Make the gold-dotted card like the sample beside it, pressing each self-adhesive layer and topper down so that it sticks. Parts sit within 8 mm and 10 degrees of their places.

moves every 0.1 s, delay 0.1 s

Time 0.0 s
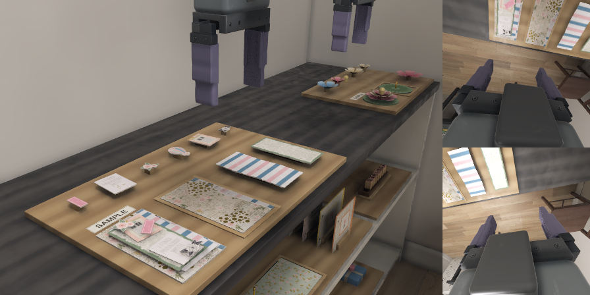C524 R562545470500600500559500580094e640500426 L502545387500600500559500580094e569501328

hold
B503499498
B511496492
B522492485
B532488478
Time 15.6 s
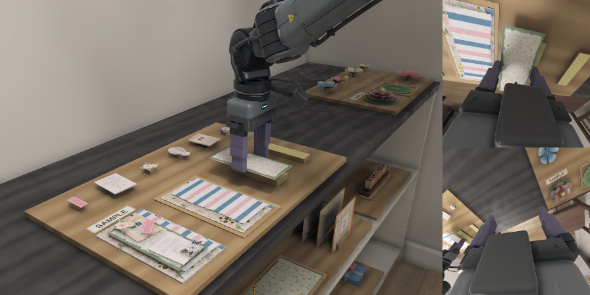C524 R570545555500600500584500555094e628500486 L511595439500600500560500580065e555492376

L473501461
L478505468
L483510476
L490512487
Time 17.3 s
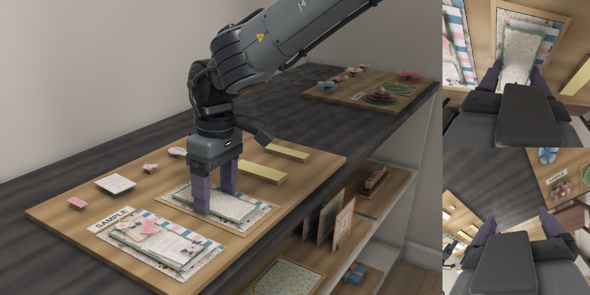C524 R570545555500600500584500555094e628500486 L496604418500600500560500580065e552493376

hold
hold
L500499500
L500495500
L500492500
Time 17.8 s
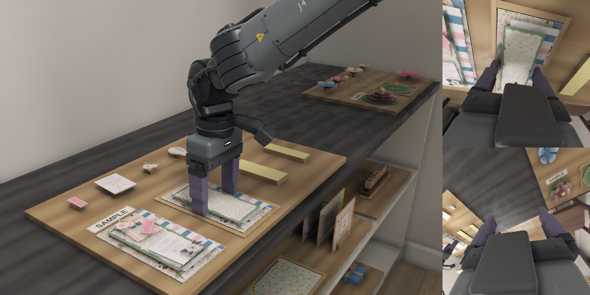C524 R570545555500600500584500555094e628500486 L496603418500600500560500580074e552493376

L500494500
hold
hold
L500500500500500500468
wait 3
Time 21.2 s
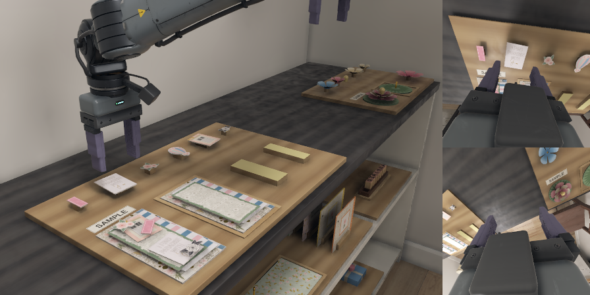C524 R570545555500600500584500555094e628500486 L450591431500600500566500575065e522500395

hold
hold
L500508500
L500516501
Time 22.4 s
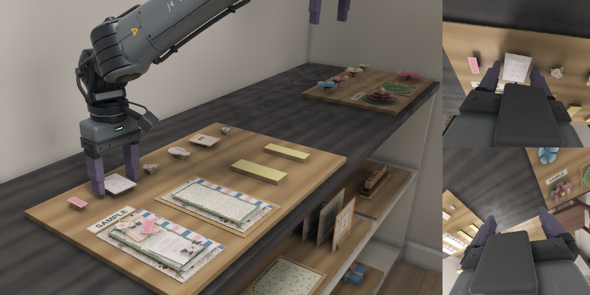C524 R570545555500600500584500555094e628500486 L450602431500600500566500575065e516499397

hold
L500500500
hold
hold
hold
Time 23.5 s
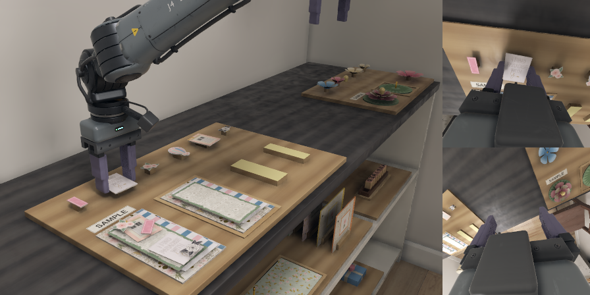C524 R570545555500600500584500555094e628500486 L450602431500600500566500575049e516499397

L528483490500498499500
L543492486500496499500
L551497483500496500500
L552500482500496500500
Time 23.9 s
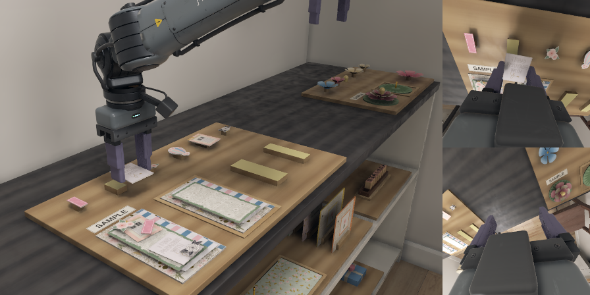C524 R570545555500600500584500555094e628500486 L461595428500600500564500577049e530499390

L552501482500496500500
L552500483500496500500
L551500483500496500500
L548501484500496500500
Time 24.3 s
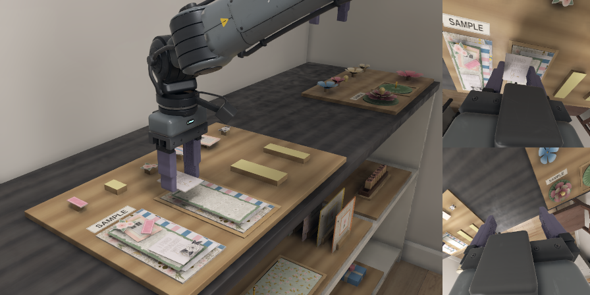C524 R570545555500600500584500555094e628500486 L484595419500600500559500581049e550495380

L541505487500496500500
L532508490500497500500
L518510495
L507510498
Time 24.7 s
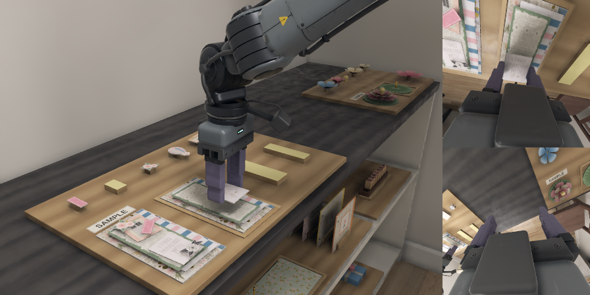C524 R570545555500600500584500555094e628500486 L502597413499600500554500584049e562488372

L501506499
hold
hold
hold
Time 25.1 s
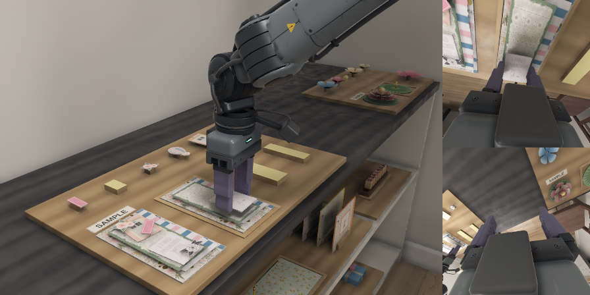C524 R570545555500600500584500555094e628500486 L504600412500600500554500584049e561488372

L500504500
L499508500
L499508501
L500505501500499500510
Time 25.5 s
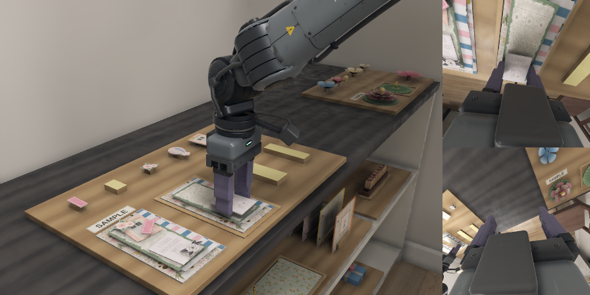C524 R570545555500600500584500555094e628500486 L504602412500600500554500584049e560489372

L501502500500500500508
hold
hold
hold
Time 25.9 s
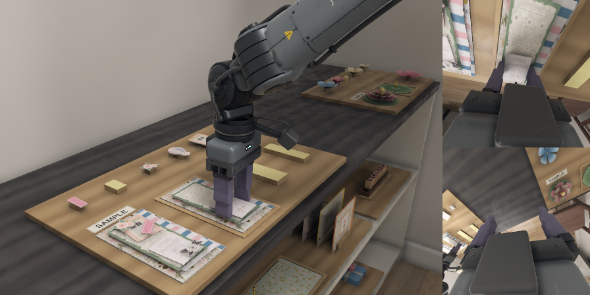C524 R570545555500600500584500555094e628500486 L504603412499600500554500584049e560489373

hold
hold
L500496500
L500492500500500500469
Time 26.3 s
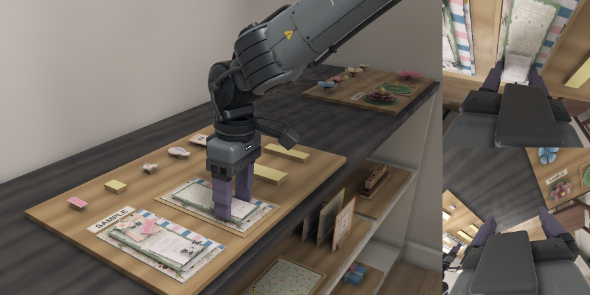C524 R570545555500600500584500555094e628500486 L504603412499600500554500584057e560489373

L500493500
hold
hold
L499501500
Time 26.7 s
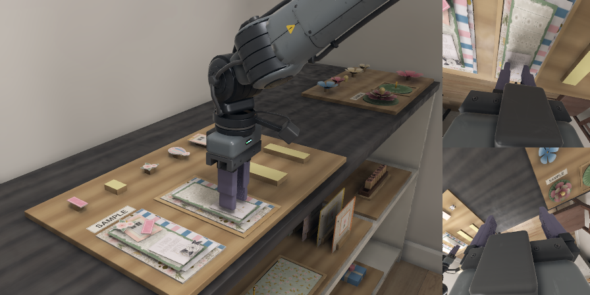C524 R570545555500600500584500555094e628500486 L504600412500600500554500584026e561489372

L499504500
L500506500
L500507500
L500507500
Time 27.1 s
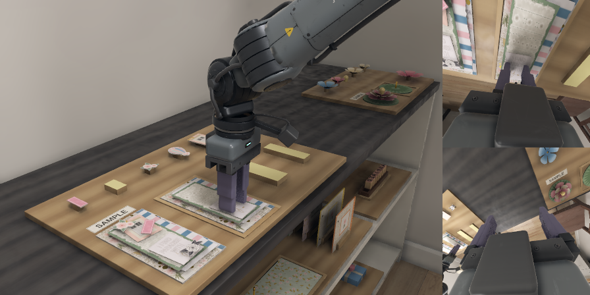C524 R570545555500600500584500555094e628500486 L504602412500600500554500584026e560489372

hold
hold
L500494500
L499481503500499500536
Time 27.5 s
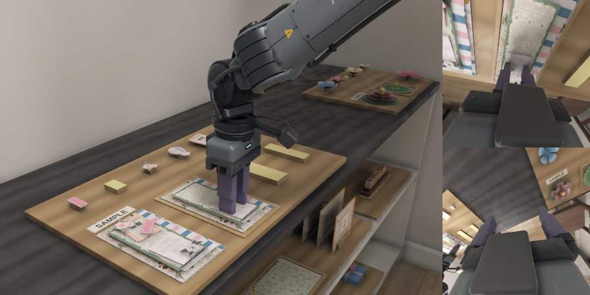C524 R570545555500600500584500555094e628500486 L504602412500600500554500584026e560489373

L496472514
L494472528
L491482541
L489493548
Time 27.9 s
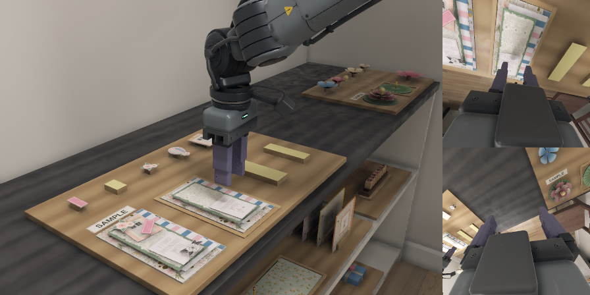C524 R570545555500600500584500555094e628500486 L502591421500600500553500585043e563488373

L488498551500499500500
L488500551
L489500551
L488499551
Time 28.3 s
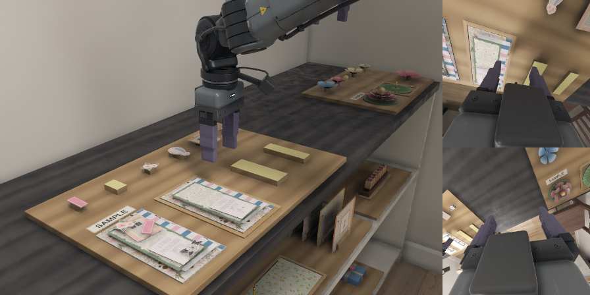C524 R570545555500600500584500555094e628500486 L497590444500600500552500585062e554495382

L489499551500499500500
L489499550
L489499549
L489499548
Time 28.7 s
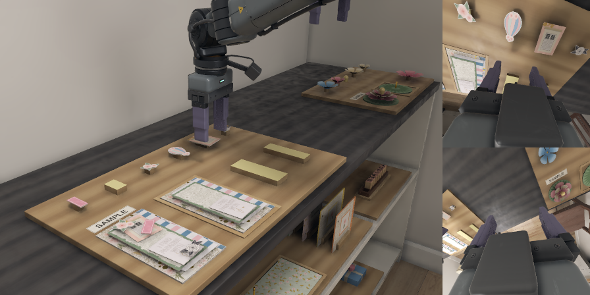C524 R570545555500600500584500555094e628500486 L493590466500600500552500586062e542500396

L491500541500499500500
L493502533
L496505520
L498506510
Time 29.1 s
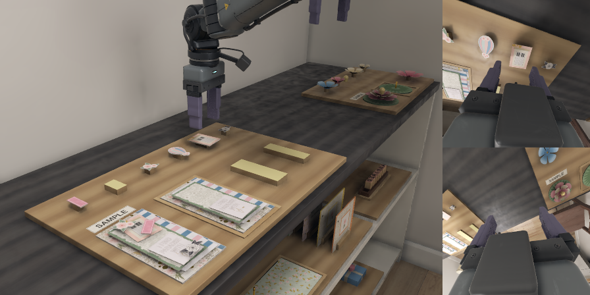C524 R570545555500600500584500555094e628500486 L489591483500600500551500586062e533501410

L499505503
hold
L500500500
hold
hold
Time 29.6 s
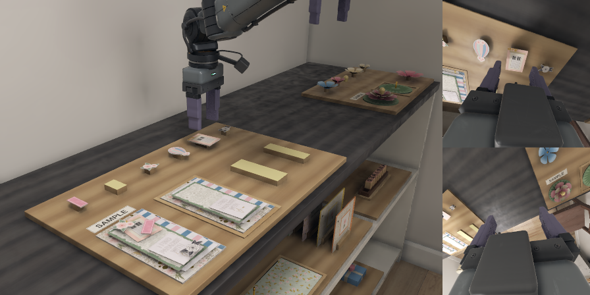C524 R570545555500600500584500555094e628500486 L489592485500600500551500586062e532501414

hold
L500508500
L500515500
L500518500
L500519500
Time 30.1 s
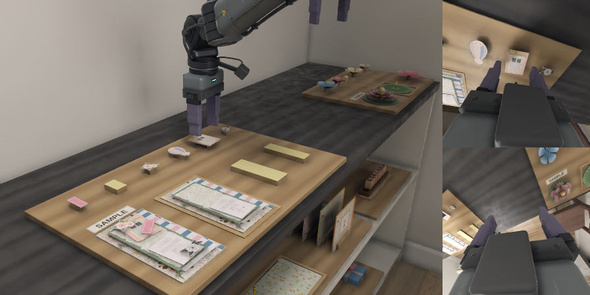C524 R570545555500600500584500555094e628500486 L489597485500600500551500586062e531501415

L500515499
L500509500
L500504500
hold
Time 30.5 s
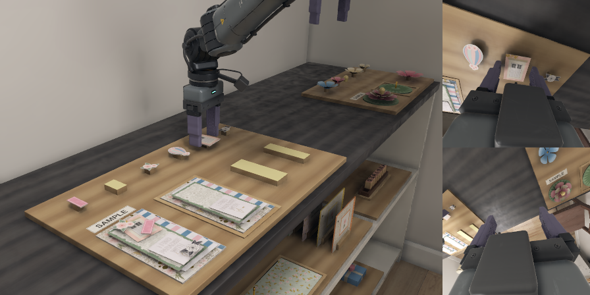C524 R570545555500600500584500555094e628500486 L489602485500600500551500586062e529501418

hold
L500500500500500500481
hold
hold
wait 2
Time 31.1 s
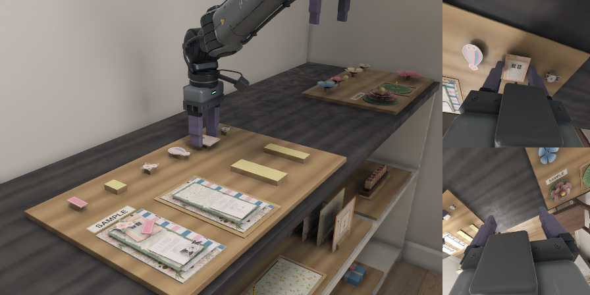C524 R570545555500600500584500555094e628500486 L489602485500600500551500586049e529501418

hold
L500500500
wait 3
L500488495500501500500
L500478487
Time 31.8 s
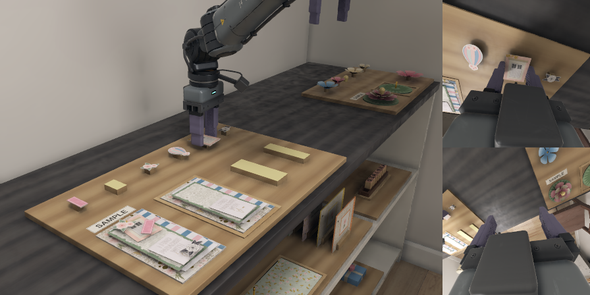C524 R570545555500600500584500555094e628500486 L489602485500600500551500586047e529501418

L500483469500503500500
L500492454500506500500
L500497445500507500500
L500499444500506500500
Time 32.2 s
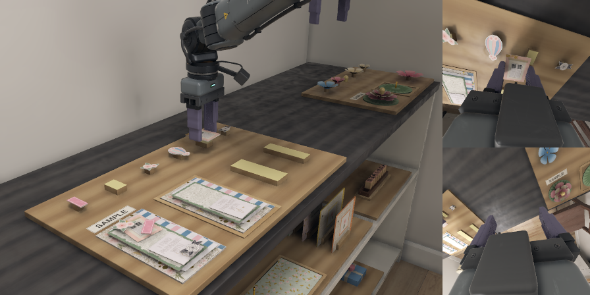C524 R570545555500600500584500555094e628500486 L489595472499600500555500583047e535501405

L500500444500506500500e515494464
L500501445500507500500
L499501445500507500500
L500501448500506499500
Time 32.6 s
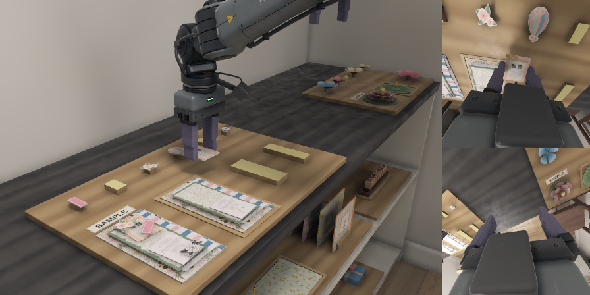C524 R570545555500600500584500555094e628500486 L488595447499600500563500577047e542499388

L501504456499505499500
L500508466500504500500
L500510479
L500510491
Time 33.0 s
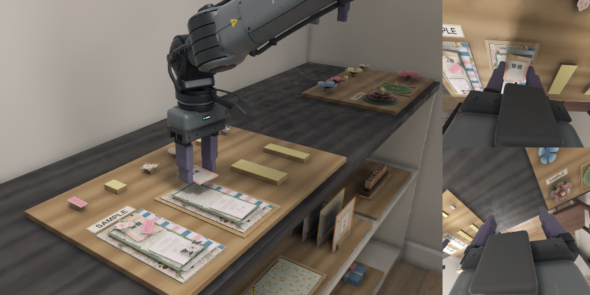C524 R570545555500600500584500555094e628500486 L488597427500600500570500572047e547495379

L500507498499500500500
hold
hold
L500504500
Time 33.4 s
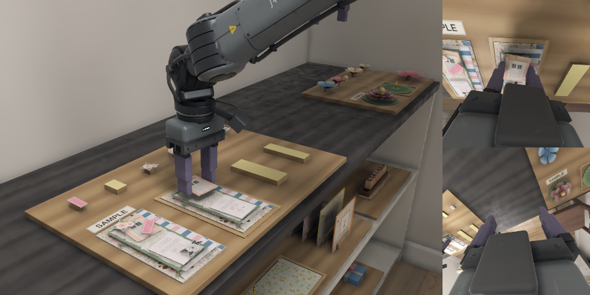C524 R570545555500600500584500555094e628500486 L488600425500600500570500572047e546495379

L500508500
L500507501
L500504501500500500510
L500502500500501500509
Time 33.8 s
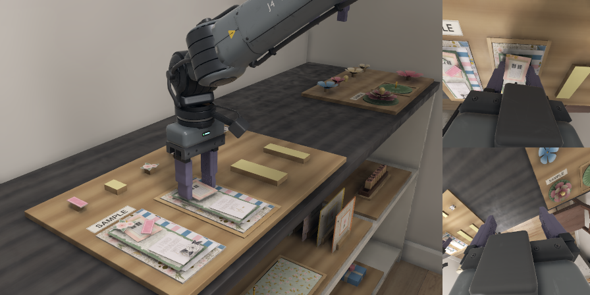C524 R570545555500600500584500555094e628500486 L488602425500600500570500572047e545496379

L500501500
hold
L500499500
L500495500
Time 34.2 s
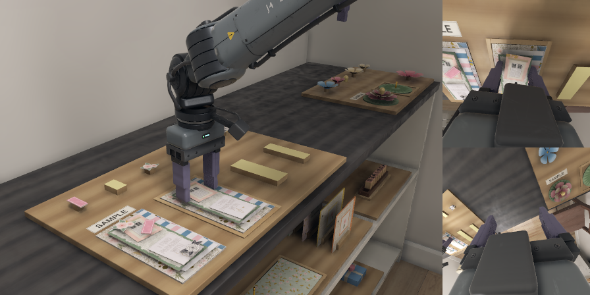C524 R570545555500600500584500555094e628500486 L488603425500600500570500571056e544496379

L500492500
L500494500
hold
hold
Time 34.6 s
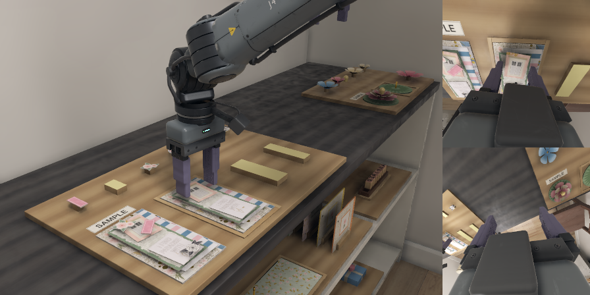C524 R570545555500600500584500555094e628500486 L488600425500600500570500571056e545495379

L500500500500500500468
L500500500
hold
hold
hold
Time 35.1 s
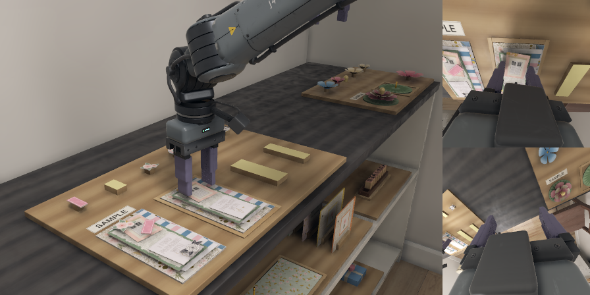C524 R570545555500600500584500555094e628500486 L488600425500600500570500571039e545495379

hold
L500501500
L500503500
L500506500
